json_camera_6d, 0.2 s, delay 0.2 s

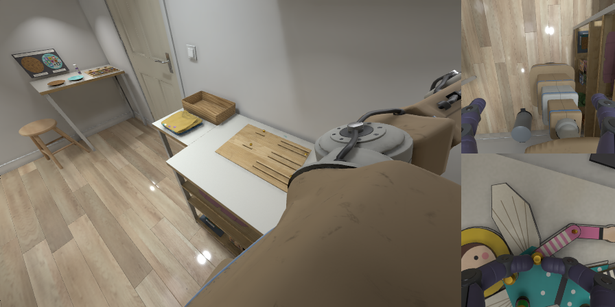R 600 150 637, 25 76 60, -39 65 -65, 8, tips 0 -13 130, 0 11 129. L -374 92 152, 0 71 71, 64 -54 54, 126, tips 0 75 146, 0 -74 147. Base. Head -50 45. Camera 583, 0 -71 -71
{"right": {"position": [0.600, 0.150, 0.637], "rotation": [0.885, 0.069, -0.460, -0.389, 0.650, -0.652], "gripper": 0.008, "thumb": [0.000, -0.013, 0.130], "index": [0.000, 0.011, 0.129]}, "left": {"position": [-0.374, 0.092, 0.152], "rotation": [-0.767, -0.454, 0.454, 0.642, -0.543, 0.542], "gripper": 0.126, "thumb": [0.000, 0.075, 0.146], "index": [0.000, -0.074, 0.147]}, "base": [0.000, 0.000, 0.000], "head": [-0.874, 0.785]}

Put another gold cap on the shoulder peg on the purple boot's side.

{"right": {"position": [0.600, 0.151, 0.637], "rotation": [0.885, 0.069, -0.460, -0.389, 0.650, -0.652], "gripper": 0.025, "thumb": [0.000, -0.022, 0.131], "index": [0.000, 0.020, 0.130]}, "left": {"position": [-0.374, 0.092, 0.152], "rotation": [-0.767, -0.454, 0.454, 0.642, -0.543, 0.542], "gripper": 0.126, "thumb": [0.000, 0.075, 0.146], "index": [0.000, -0.074, 0.147]}, "base": [0.000, 0.000, 0.000], "head": [-0.871, 0.785]}
